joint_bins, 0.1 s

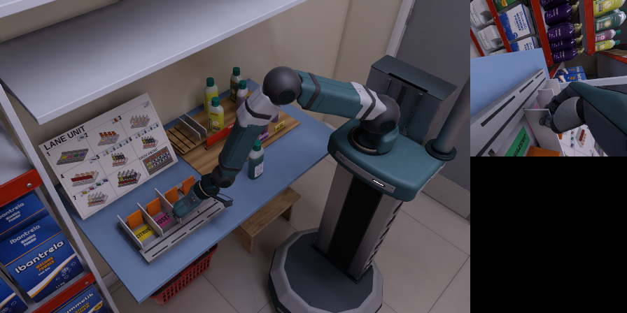R joints 32 59 101 -31 -45, 585 -346 927, 8 -55 -83, 100 4 6, 0, tips 15 41 124, 21 53 126, 4 53 125. Torso joints 796. Base. Camera 977 349 2022, -48 -50 -72, -73 69 1

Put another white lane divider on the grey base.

128 128 129 127 129 0 128 128 128 128 128 128 128 128 128 128 128 128 128
